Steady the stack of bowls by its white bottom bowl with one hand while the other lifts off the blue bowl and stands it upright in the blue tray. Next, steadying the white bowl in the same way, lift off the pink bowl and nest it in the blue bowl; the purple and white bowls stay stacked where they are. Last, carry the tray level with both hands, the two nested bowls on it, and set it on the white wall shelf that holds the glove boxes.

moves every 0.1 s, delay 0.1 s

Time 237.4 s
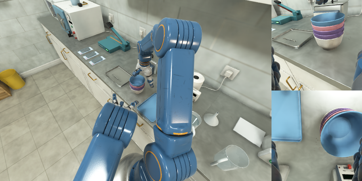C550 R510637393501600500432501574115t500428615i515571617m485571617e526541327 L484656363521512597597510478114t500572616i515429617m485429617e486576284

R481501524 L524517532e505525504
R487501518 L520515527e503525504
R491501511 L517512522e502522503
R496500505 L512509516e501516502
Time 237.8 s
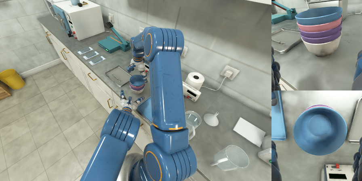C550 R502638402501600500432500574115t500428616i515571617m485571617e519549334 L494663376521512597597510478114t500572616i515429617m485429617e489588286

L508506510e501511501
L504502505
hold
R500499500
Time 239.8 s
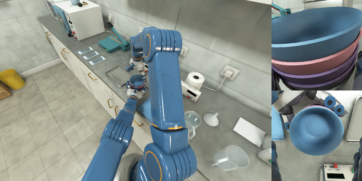C550 R502638403500600500432500574115t500428616i515571617m485571617e519550335 L502666399521512597597510478114t500572616i515429617m485430617e483608289

R501515500 Lt500495500m500505500
R501517500 Lt500496499m500504499
R501517500 Lt500496500m500504500
R501515499 Lt500495500m500504500
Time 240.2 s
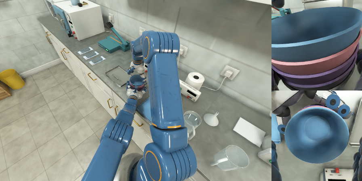C550 R502645404501600500432500574115t500428616i515571617m485571617e518553337 L502665399521512597597510478109t500565616i515429617m485437618e483608289

R501511499 Lt500495500m500505500
R501507500 Lt500500499m500502500
R501504500 Lt500493502i500507503m500505502
Lt500485503i500513505m500512503
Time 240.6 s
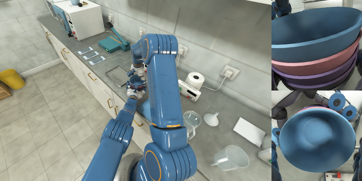C550 R502649404500600500432500574115t500428616i515571617m485571617e518555339 L502666399521512597597510478106t500563615i515429617m485439617e483608289

Lt500478502i500518505m500517502
hold
Rt500502500i500497500m500497500 Lt500478501i500516504m500517501
Rt500509500i500491500m500491500
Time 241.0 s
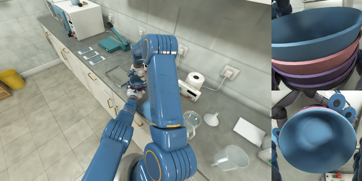C550 R503650403500600500432500574115t500428616i515571618m485571617e518555339 L502666399521512597597510478101t500561616i515434619m485440618e483608289

Rt500512500i500488500m500489500 Li500514503
Rt500511499i500490499m500490499
Rt500505500i500496499m500490499
Rt500506502i500496501m500497501
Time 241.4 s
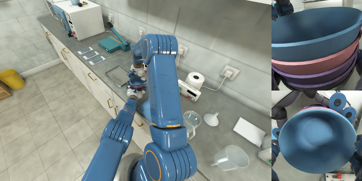C550 R503650403500600500432500574102t500437615i515562617m485561617e518555339 L502665399521512597597510478101t500561616i515435619m485440618e483608289

Rt500515504i500490503m500491503
Rt500523503i500484503m500486503
Rt500521503m500484503
Rt500522501i500482502m500482502
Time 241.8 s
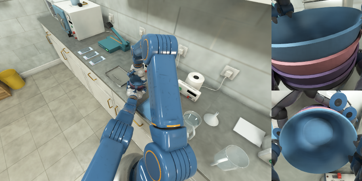C550 R503650403501600500432500573100t500438616i515561618m485561618e518555339 L502666399521513597597510478100t500561616i515435619m485440618e483608289

hold
hold
Li500512503m500518501
hold
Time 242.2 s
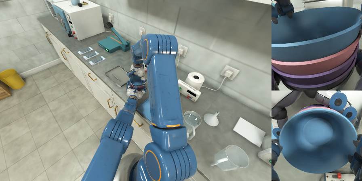C550 R503650403501600500432500573100t500439616i516561618m485561618e518555339 L502666399521513597597510478100t500560616i515435619m485440618e483608289

R500498499
hold
hold
R500496500 L501501500
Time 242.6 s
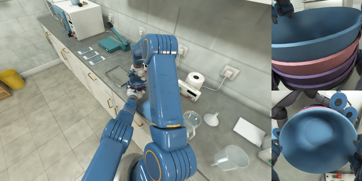C550 R503650403501600500432500573100t500439616i516561618m485561618e518555339 L502665399521512597597510477100t500560616i515434618m485440618e483608289

R500494500 L501502500
R499492499i499482501
R499491499
hold
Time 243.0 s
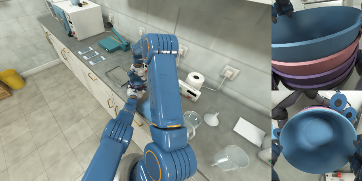C550 R503649403500600501432500573100t500439616i515561618m484561618e518555338 L502665400521512597597509477100t500560616i516434618m486439618e483608289

hold
Li498513504m498519502
hold
hold
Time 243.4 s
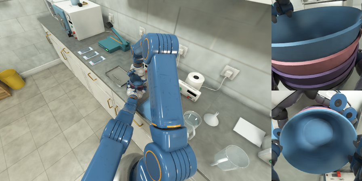C550 R503649403500600501432500573100t500439616i515561618m484561618e518554338 L502665400522511597597509477101t500560616i516434618m486439618e483608289

R499494500496501497500m502483501
R498494501493501494500
R498494501494500495500
R499494499498500498500 L499506499
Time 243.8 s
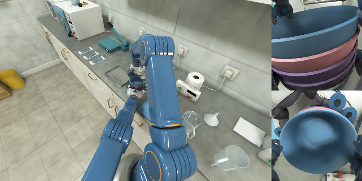C550 R502648404505600495432507573100t500439616i515561617m484560618e516557340 L502665400522512597597509477100t500559616i515433618m485440618e483607289

R500495498503500503500t500522501i499481502m501483502
R503499497506500506500t500516497i500484499m500485499
R504500497507500507500t500516494i500480496m500481496
R505499496507500507500t500492499i500497498m500499498 Li497512503m497518501
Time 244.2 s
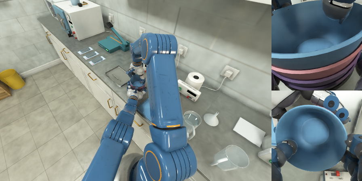C550 R502647404500600501432499573063t500462616i515548619m485546619e517555338 L502666399521512597597511477099t500560616i517435619m487441618e484608289

R505499496505501504500i500500498
Rm500505499 L497500501i494510503
hold
Ri499496499
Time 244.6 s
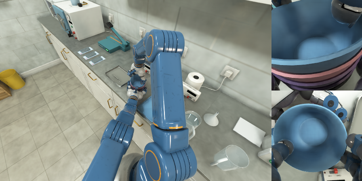C550 R502647403495600507433492574073t500454616i516550617m485548617e521551336 L502666399521512597597512477099t500560616i517435619m485441618e484609289

R500499500i499494500 L500499500500500500500
Ri499493500m501498500
Ri499493500m501497500 L500500500m501516501
R501501498
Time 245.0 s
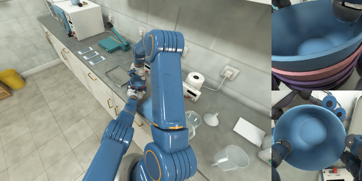C550 R502647404495600507433491574074t500452616i515548617m485549617e521551336 L502666399521511597597512477099t500560616i515435619m483441618e484609289

Ri499494500m500497500
Rt500498500i499496500m500499500
R503500499497499498500t500493500i499502501m500505500
R505499499493499495500t500487500i499510501m501513500
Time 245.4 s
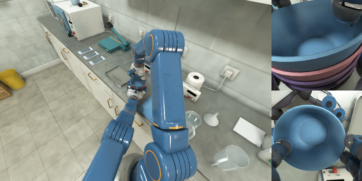C550 R502646403495600507433492574074t500451616i515548617m484548617e521551336 L502666399521511597597512477099t500560616i516435619m484441618e484609289

R504500499494500495500t500484500i500516501m501518500
R503501499497500497500t500480499i500522499m500521499
Ri500519497m500513500 Li496511503m503516501
Rt500493499i500508499
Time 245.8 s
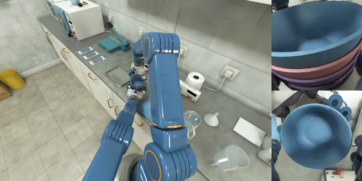C550 R503646403500600500432500573114t500432617i515568618m485569617e519553338 L502666399521512597597511477099t500560616i515434619m483441618e484609289

Ri500499500
Rm500498500
hold
hold
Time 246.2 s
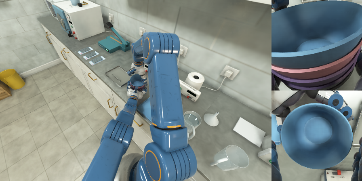C550 R503646403500600500432500573115t500428616i515570617m485570618e519554338 L502666399521512597597511477099t500560616i515434619m483441618e484609289

Li497510503m504517501
R500501500m500501500
hold
hold
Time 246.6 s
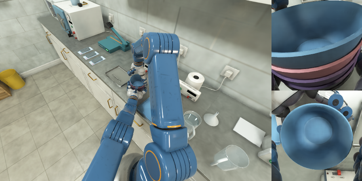C550 R503647403500600500432501573115t500428616i515570617m485571617e519554338 L502666399521512597597511477099t500560616i515434619m483441618e484609289

hold
R501498503 Lt500486501i498507502m502511501
R501498506 Lt500497501i500502501m501503501
R501499505 L501499501t500501500i500499500m500499500
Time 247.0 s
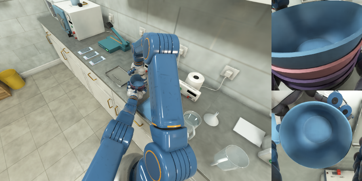C550 R504646404500600500432500573115t500429616i515570617m485571617e519554338 L502666399521512597597511477100t500560616i515434619m483441618e484609289

L502498502t500501500m500499500
R500499500 L503497502t500502500m500498500
L503496502t500502500m501498500
Lt500507500i500499500m501491500
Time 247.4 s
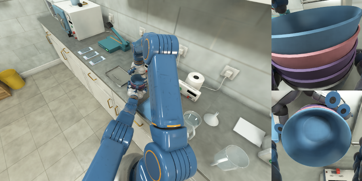C550 R504646405500600500432500573115t500429616i515570617m485571617e519555339 L503666400521512597597511477104t500563616i515433618m482438618e484609289

Lt500510499i501498500m502491500
L501499500t500507500i501497500
Li501498499m501498500
hold
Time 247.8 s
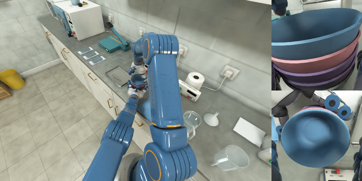C550 R504646405500600500432500573115t500429616i515570617m485571617e519555339 L503665401521511597597511477114t500572616i515429617m484429617e484610289

Li501499499
hold
Li501496497
Li500499499m501504500
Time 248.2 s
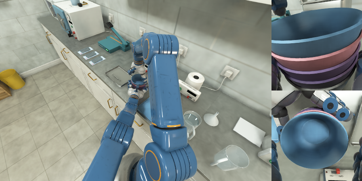C550 R504646405500600500432500573115t500429616i515570617m485571617e519555339 L503665401521512597597511477114t500572616i515430618m484429618e484609289

R501503499 L501500502m501505500
R501506499 L501500503499499499500
R502508500 Li500499499m500503499
R502508500 L501499500500500500500m500504499
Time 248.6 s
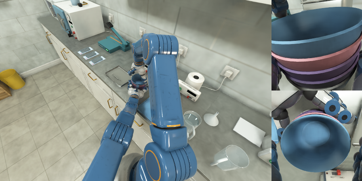C550 R504648405500600500432500573115t500429616i515570617m485571617e519556339 L504665401521512597597510478114t500572616i515431619m485434618e483610289

R501507499
R501505499 Lm500504500
L500500500m500505500
Lm500505500
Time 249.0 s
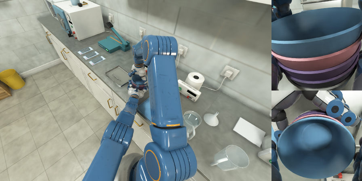C550 R504651405500600500432501573115t500428616i515570617m485571617e519557340 L504665401521512597597510478114t500572616i515432619m485439617e484610289

Lm500505500
Lm500505500
Rt500502500i500496500m500496500 Lm500501500
Rt500505500i500495500m500495500 Lt500491504i500504501m500506501
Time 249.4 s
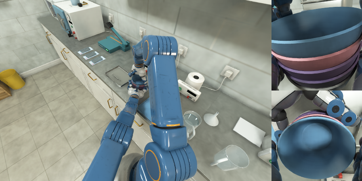C550 R504651405500600500432500573115t500429616i515570617m485571617e519557340 L504665401521512597597510478111t500572616i515432619m485443617e483611289

Ri500495500 Lt500483506i500511503m500512501
Rt500502500i500495500m500496500 Lt500478507i500515504m500517501
Rt500498500i500495500m500496500 Li500514503
Ri500496500m500496500 Lt500480505i500514502m500517500
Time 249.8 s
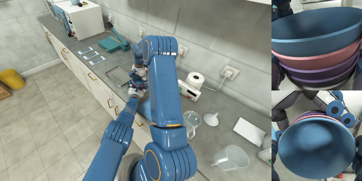C550 R505651405500600500432500573109t500432616i515563618m485564618e519557340 L504665401521512597597510478105t500568617i515435621m485445618e483611289

Ri500496500m500496500
Ri500496500m500501500 Li500512502
Ri500496500
Ri500499500 Lm500519500
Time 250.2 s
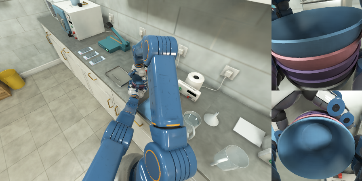C550 R504651405500600500432500573109t500430616i515559618m485563618e519557340 L504665401521512597597510478102t500566618i515439621m485444617e483611289

Rt500508503i500495501m500493501
Rt500517505i500488501m500486502
Rt500522505i500483501m500481502
Ri500483501
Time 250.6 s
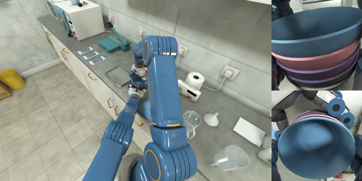C550 R504651405501600500432501573103t500433617i515558618m485561618e519557340 L504665401521512597597510478102t500566618i515439621m485444617e483611289

Rt500520504i500482501
Rm500482502
hold
hold
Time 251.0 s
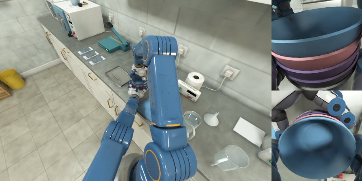C550 R504651405501600500432501574102t500435618i515558618m485561618e518557340 L504665401521512597597510478102t500566618i515439621m485444617e483611289

R500497500 L500501500
R500495500 L500502500
R500493499 L500503499
R500492499 L500504499t500483504i500508501m498520500
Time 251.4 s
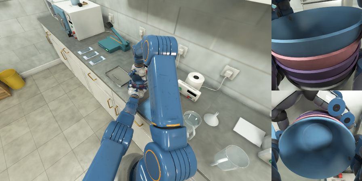C550 R504650405501600500432501574101t500435618i515557618m485560618e519557340 L504665402521512597597511478102t500566618i516439621m486444617e483611288

R501493500501499501500
R500493500 L499505499
hold
R500494499
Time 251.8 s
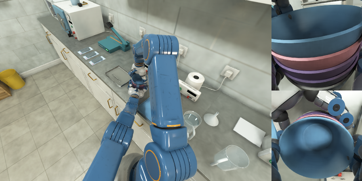C550 R504649405500600500432500573100t500436618i515556618m484559618e519556339 L504665402520511597597511478101t500566618i517440620m488444617e483612288

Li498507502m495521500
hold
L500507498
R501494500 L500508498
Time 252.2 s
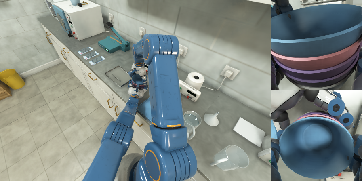C550 R504649405500600500432500573099t500436618i515556618m484559618e519556339 L504665402521511597597511478101t500565618i517440621m488444617e483611288

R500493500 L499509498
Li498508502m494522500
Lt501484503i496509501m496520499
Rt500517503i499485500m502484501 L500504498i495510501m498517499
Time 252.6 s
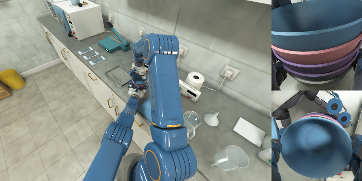C550 R504647405500600501432500573091t500440619i515552619m484556619e519555339 L504667401520512597597511478094t500562619i518441621m484450618e483613288

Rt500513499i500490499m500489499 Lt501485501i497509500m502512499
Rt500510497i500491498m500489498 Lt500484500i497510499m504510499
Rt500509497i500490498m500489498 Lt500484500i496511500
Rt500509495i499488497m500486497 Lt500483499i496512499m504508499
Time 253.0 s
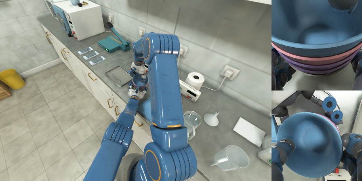C550 R504646406499600501432499573063t500458619i516542618m485546618e519555339 L504668401521513597597511478085t500559619i516444620m483457618e483613288

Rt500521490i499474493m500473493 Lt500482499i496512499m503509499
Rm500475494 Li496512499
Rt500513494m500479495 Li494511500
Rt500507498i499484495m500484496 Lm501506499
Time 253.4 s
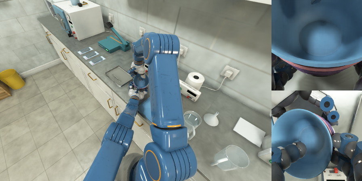C550 R503646406499600502431498573029t500476611i516526615m485528615e519555339 L504669401521513597597512477082t500559617i516447619m485461618e483613288

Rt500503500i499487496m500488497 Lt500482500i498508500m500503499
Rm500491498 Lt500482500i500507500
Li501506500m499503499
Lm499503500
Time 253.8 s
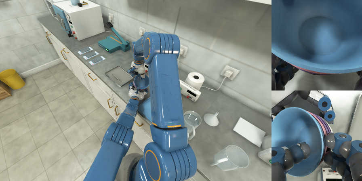C550 R503645406498600502431497573018t500480610i516520614m485521614e519554338 L504669400521513597596513477079t500558617i514450619m486462617e483614288

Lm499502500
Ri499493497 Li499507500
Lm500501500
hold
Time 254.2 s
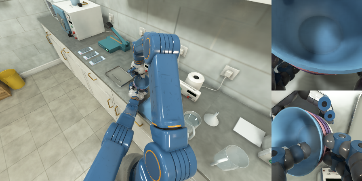C550 R503645406498600502431497573017t500480610i516519614m485520614e519554338 L504669400521513597596513477078t500557617i515449619m484463617e483614288

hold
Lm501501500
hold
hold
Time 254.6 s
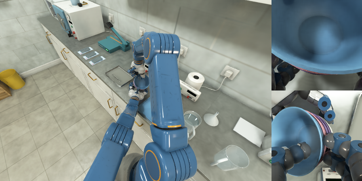C550 R503645406498600502431497573017t500480610i516519614m485520614e519554338 L504669400521513597596513477078t500557617i515449619m484463617e483614288

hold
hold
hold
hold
